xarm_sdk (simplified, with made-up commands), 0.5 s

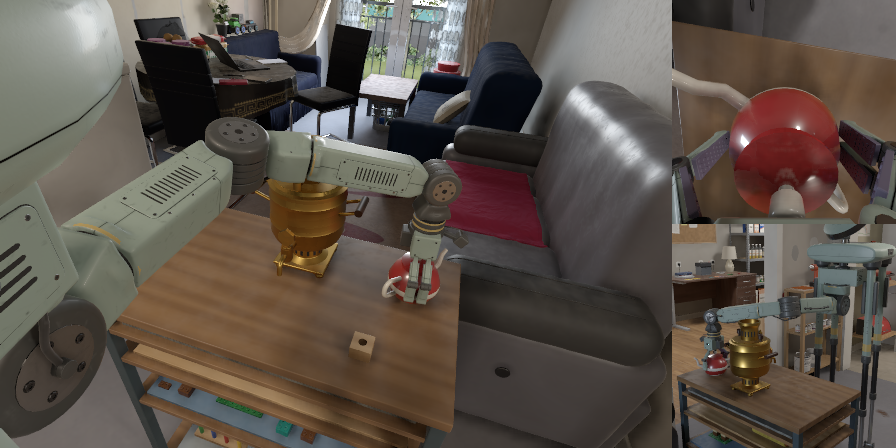R 672 -435 34, 0 0 -100, -100 8 0, 120. Base. Camera 54 -277 583, 83 3 -56, 8 -99 6
arm.set_servo_cartesian([672.2, -435.2, 33.7, -180.0, 0.0, -94.5])
arm.set_gripper_position(850)
base.move(0.0, 0.0, 0.0)

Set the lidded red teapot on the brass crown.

arm.set_servo_cartesian([672.8, -434.4, 32.8, -179.9, -0.1, -94.5])
arm.set_gripper_position(701)
base.move(-0.1, 0.1, 0.0)
